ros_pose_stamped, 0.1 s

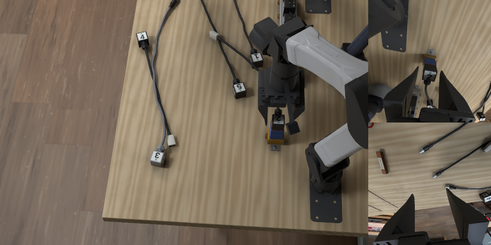R 400 -292 119, -1 0 -100, -1 100 0, 75. L 173 197 84, 1 1 -100, 100 1 1, 50. Camera 272 926 1281, 8 -51 -86, -100 -8 -5
right_pose: {position: {x: 0.4001, y: -0.2925, z: 0.1186}, orientation: {x: 0.007, y: -1.000, z: 0.002, w: 0.007}}
right_gripper: {position: 0.0750}
left_pose: {position: {x: 0.1727, y: 0.1973, z: 0.0845}, orientation: {x: -0.705, y: -0.710, z: -0.007, w: 0.003}}
left_gripper: {position: 0.0504}

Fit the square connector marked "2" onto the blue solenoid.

right_pose: {position: {x: 0.4001, y: -0.2922, z: 0.1186}, orientation: {x: 0.007, y: -1.000, z: 0.002, w: 0.007}}
left_pose: {position: {x: 0.1768, y: 0.1918, z: 0.1075}, orientation: {x: -0.704, y: -0.710, z: -0.005, w: -0.013}}
